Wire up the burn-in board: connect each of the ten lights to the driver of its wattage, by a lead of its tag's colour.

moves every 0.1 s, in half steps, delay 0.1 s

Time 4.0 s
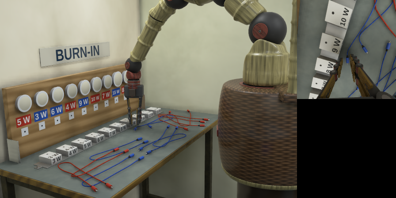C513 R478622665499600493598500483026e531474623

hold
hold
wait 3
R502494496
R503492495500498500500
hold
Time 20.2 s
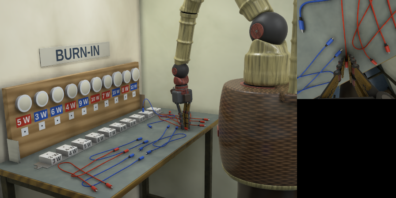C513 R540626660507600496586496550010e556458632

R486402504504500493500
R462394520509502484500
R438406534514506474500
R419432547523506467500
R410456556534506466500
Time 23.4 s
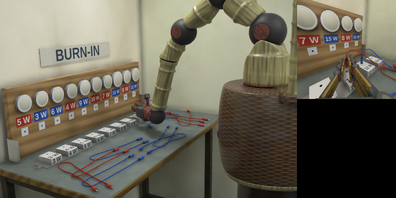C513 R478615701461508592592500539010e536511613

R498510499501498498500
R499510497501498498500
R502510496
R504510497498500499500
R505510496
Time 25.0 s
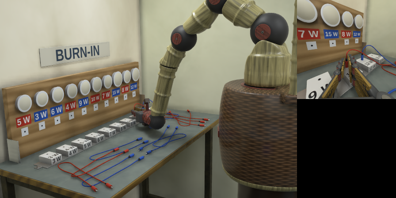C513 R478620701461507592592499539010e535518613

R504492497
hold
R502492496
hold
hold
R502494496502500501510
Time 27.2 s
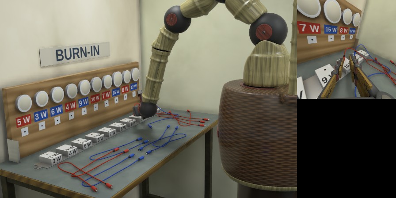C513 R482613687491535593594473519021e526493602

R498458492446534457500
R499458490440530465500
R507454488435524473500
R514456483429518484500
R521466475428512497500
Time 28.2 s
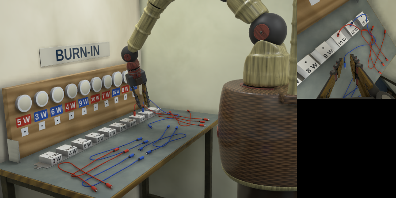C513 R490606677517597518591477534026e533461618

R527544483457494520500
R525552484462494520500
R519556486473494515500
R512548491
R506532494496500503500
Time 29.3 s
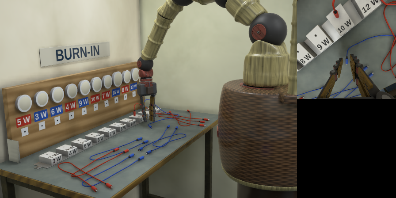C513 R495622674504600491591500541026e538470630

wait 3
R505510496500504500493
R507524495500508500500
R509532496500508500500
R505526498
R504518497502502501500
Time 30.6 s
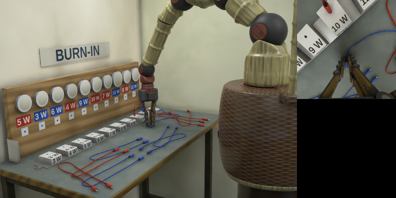C513 R497629673504600492593499536011e537476632

hold
hold
hold
R499500497
hold
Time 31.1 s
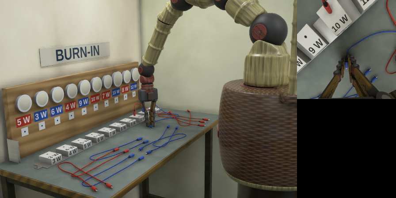C513 R497629673504600492593499536010e537476632

hold
R501484498
R501462498501500498500
R504426502505506498500
R504398505513518498500
R504384523525538500500
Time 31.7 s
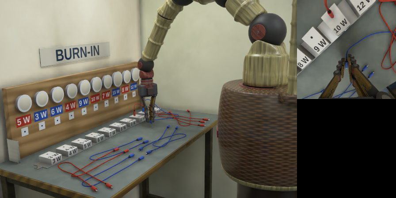C513 R497620674504600494594498533010e538470630

R504388539536558501500
R505406557540570506500
R505428571541574509500
R505450583539576512500
R504464589540576515500
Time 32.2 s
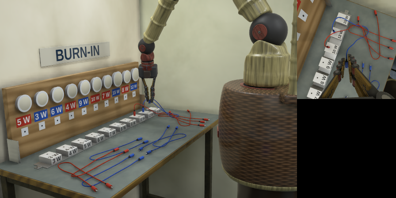C513 R498596689505597526596502472010e544452620

R506476590541574518500
R506482590542572519500
R507486588548570521500
R505488587551568523500
R503492582556566526500
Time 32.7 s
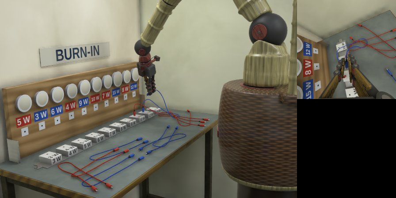C513 R499592710513585551564531430010e543458620

R501494581561564531500
R500500580566560534500
R497504580573554538500
R490512572568544537500
R483522559558530532500
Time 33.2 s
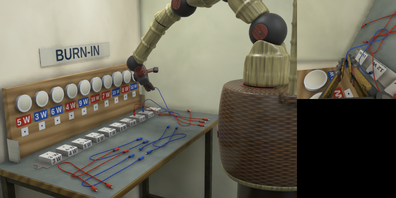C513 R498594733529552580506583444010e536489622

R479526550549522527500
R479532543540516522500
R470538534528510515500
R462544527518504510500
R458538523
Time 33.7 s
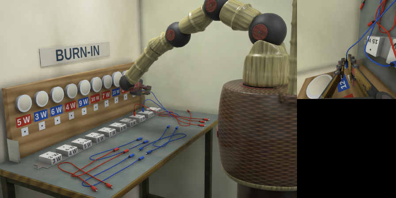C513 R491602744534533588485594471010e531514625

R462524520506500501500
R472508514
R485502506500498500500
hold
hold
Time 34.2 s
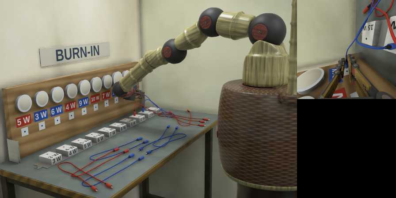C513 R483607749534530589484595474010e527532626

hold
hold
hold
hold
hold
hold
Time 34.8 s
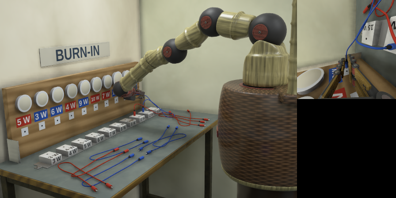C513 R483607749534530589485595473010e528531626

hold
hold
hold
Re496508503
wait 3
R501494498
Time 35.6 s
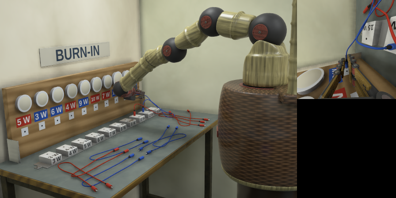C513 R483607749534530589484595473010e527530627

R496494498501502498500
R493494501
R493494501
R494492503500498500500
R495492502
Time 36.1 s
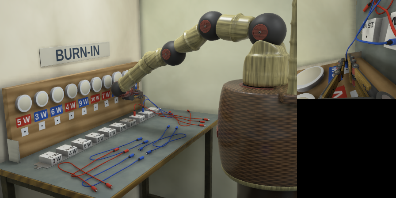C513 R481607749535530589485595474010e526534627

R495490502
R491492500
R485490503502496501500
R477488504
R477486504
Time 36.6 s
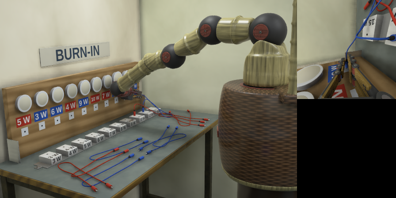C513 R479607751535530589486595473010e526537627

R482486499503494504500e492508502
R484486500e495498502
Re497502501
hold
hold
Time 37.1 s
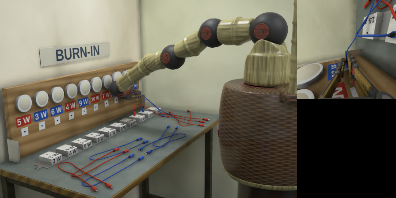C513 R478607751535530589486595473010e525539627

R496490498502498501500
R506492494
R507494495502500501500
hold
hold
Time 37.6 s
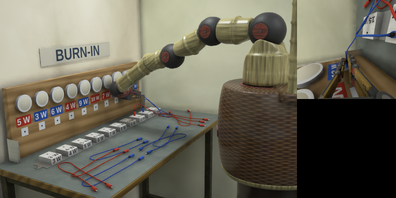C513 R478607751535530589485595474010e525537627

hold
hold
hold
R507492492
R509492491
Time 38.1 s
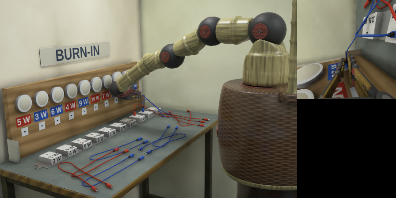C513 R478607751535530589485595474010e525537627

hold
R511492492
hold
hold
R502490496500500500500
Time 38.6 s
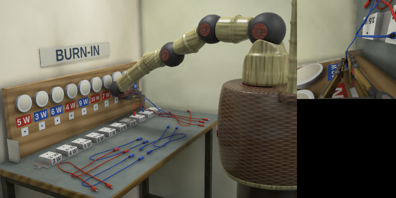C513 R479607751534530589486595473010e525535627

R496490498
R496490500501498503500
hold
R504490497502498501500
R507492495
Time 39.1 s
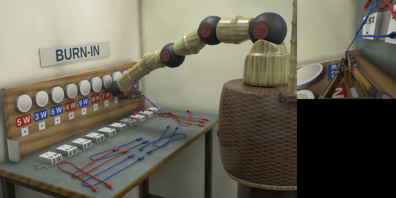C513 R479607751534531589485595473010e525536628

R508492493
R508492493500502500500
hold
hold
R507492495502500501510
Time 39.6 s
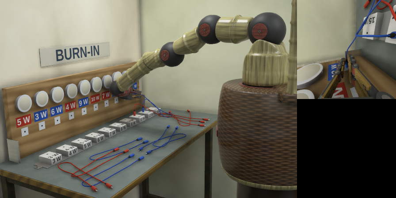C513 R479607751534531589486595473010e525535628

R505492496
hold
hold
hold
hold
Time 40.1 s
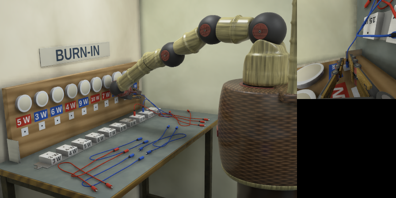C513 R479607751534530589485595473020e525536628

hold
hold
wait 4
R503494495
R502494496
hold
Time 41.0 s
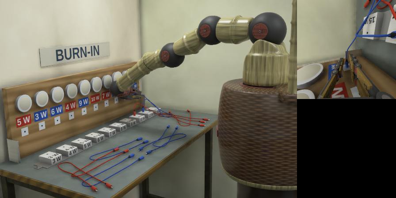C513 R478607751534530589485595473020e525536628

hold
hold
R505492491501492503500
R507492488503484504500
R507486479503480506500
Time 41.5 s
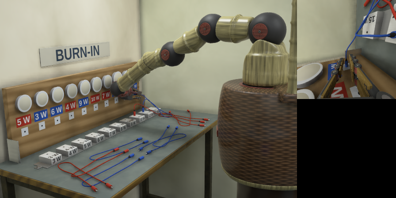C513 R478607751529530591485595473020e526531627

R506486469503478506506
R509468455503482506500
R522450439501488503500
R541434429497498505500
R567436420490512510500
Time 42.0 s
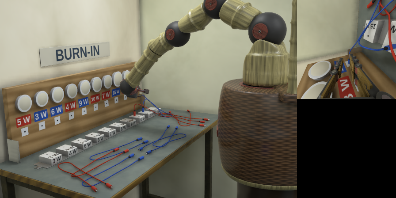C513 R481600740515529594485595473025e531513623

R573450408478524520500
R554470388464532533500
R527490371456536547500
R507504362454536559500
R500514363454536564500
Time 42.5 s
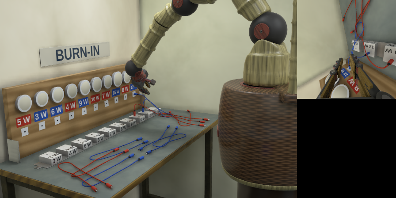C513 R494593709520561576448573456026e539476609

R497516364455542562500
R497518364457548558500
R494520365458556552500
R493520364460562549500
R491520363463566543500
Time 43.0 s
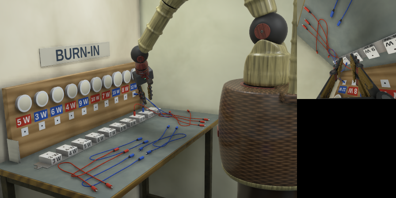C513 R493598675508590544406522472026e546459601

R492520361465572535500
R492520361468576530500
R492522361470578525500
R493524359472580519500
R492528361477576513500
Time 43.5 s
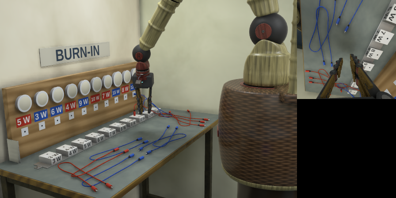C513 R492605640504599516406498535026e546455593

R490534364483566507500
R490542376486548504500
R491550395490530501500
R494550424495516502500
R495546454
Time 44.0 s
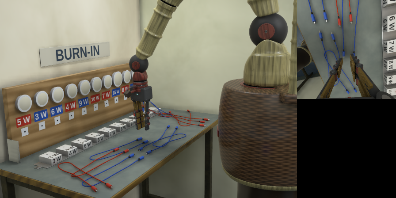C513 R490615614505600506426500567026e542458586

R498534478
R500520491
R501506498
hold
hold
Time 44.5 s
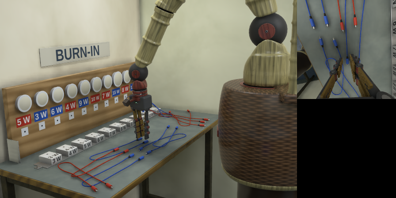C513 R490622610505600505427500568026e538463584

hold
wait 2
R499498502
R498500504
hold
hold
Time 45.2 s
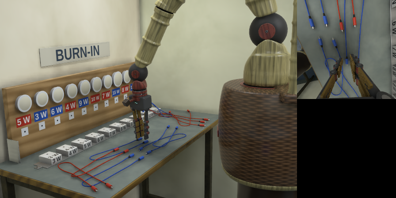C513 R489622610505600505427500568026e538463585

hold
hold
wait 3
R503510504500500500493
R505522507
R506528506
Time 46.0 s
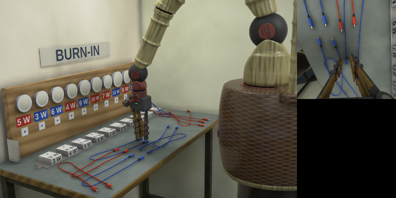C513 R489624611505600505427500568026e537465586

R504526505
R504518502
R503510499
hold
hold
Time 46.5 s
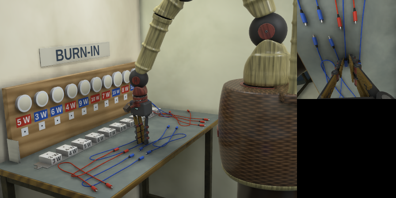C513 R490629611505600505427500568019e535469587

R501500498500500500481
hold
hold
R504500497
hold
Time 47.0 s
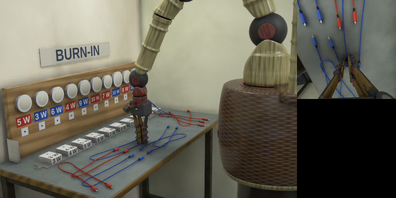C513 R489629612505600505427500568010e535469587

hold
hold
hold
R503484499
R500464500
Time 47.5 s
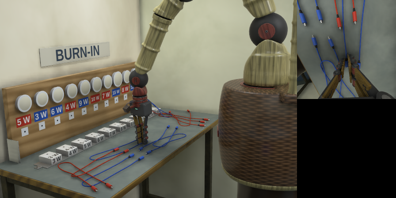C513 R490628611505600505427500568010e535468587

R494430503496504500500
R487406507489512499500
R472402514478522495500
R453414520465532492500
R436436524455536496500
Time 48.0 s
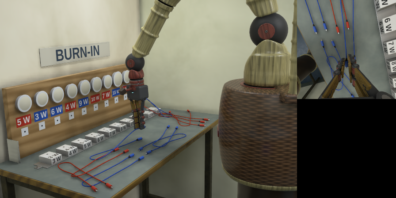C513 R484608614507599491437511577010e538458590

R427454529448536503500
R426472530441538516500
R427482529439540533500
R432492524444544552500
R436496522453548565500
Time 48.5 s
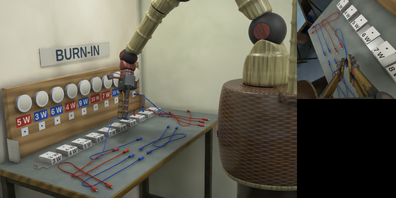C513 R464602621480582447458542581010e538470610

R443498517470550572500
R449500511485550574500
R453502506499550572500
R457506504508550568500
R460508503518552562500
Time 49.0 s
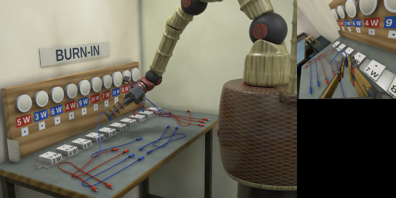C513 R450603624419543460471529591010e548484612

R458512502524552556500
R455514503528550549500
R447524505526542539500
R442532509523534529500
R455538507514520517500
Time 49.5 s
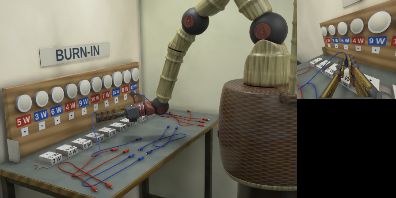C513 R437608626401511501501502600010e544506600

R475538504e466552500
R493524501
R499512497
hold
hold
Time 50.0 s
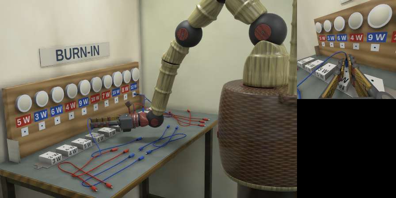C513 R434614627400509505505500600010e540513600

R501498498
hold
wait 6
R502496496
hold
hold
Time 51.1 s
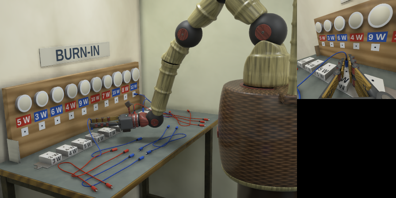C513 R434615627400509505505500600010e539513600

hold
R500502496502502501500
R501508494504502500500
R501512494
R499510497
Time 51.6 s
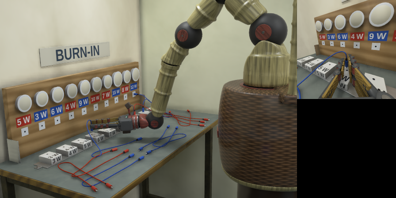C513 R434616626401509505505499600010e539514599

R501510498
R503510499
R504510497
R504512497501500498500
R507520495500500496500
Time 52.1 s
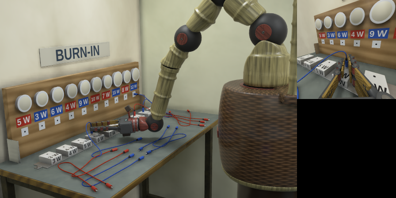C513 R433619626400508506506498600010e538518599

R508524493
R510524494498500495500
R510522494
R510524494
R510524494499500490500
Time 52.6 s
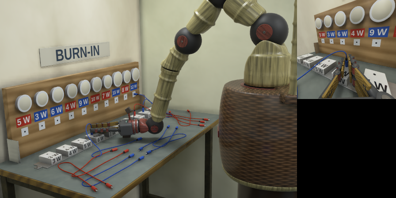C513 R433621626400507506505498600010e538520600

hold
hold
R506508494498500495500
R502496496499500497500
R502494496
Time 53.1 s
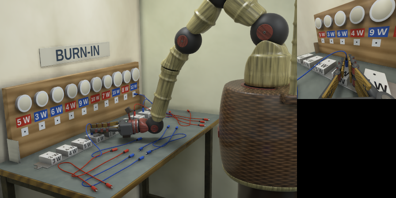C513 R433621626400508506506498600010e538520600

hold
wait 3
R502494496500500500510
R502496496
hold
R502498496
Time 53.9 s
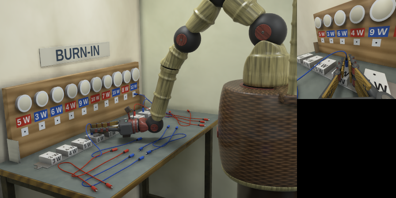C513 R433621626401509506506498600010e538518599

hold
hold
hold
hold
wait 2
R517494498
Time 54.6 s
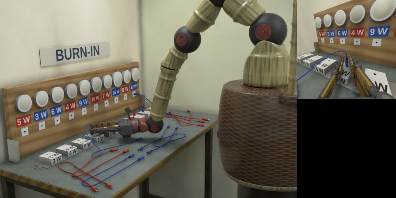C513 R433621626401509506506498600020e538518599

R536492497500498500500
R561484497494492494500
R573474499489484487506
R560456503480468473500
R538446505472452460500
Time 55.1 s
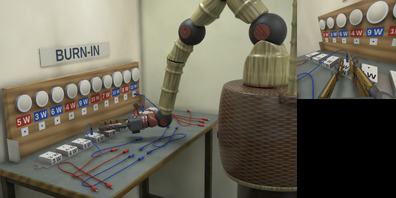C513 R447616625402518493494506600020e545506605

R519440511473446449500
R517448507479446443500
R514452499488448439500
R517454486495448434500
R521464470509448430500
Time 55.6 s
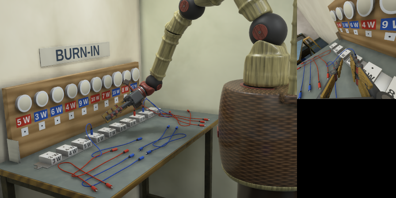C513 R450605626429551452464532588026e545485616

R524478452523446428500
R526496437539448433500
R525506425553450445500
R526510419561452460500
R532514413563454477500
